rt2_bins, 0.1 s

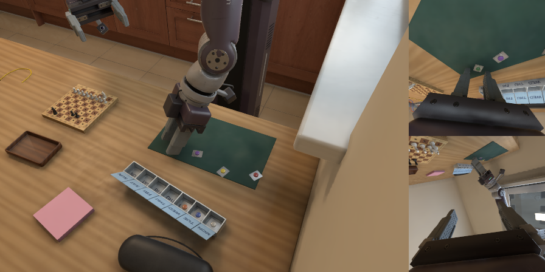R 409 -54 169, 39 92 -7, -91 40 9, 94. L 498 213 22, 36 -25 -90, 57 82 0, 32. Camera 794 519 500, -54 -40 -74, -59 81 0

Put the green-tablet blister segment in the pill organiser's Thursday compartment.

0 128 128 128 128 128 128 0 128 128 128 128 128 128 169
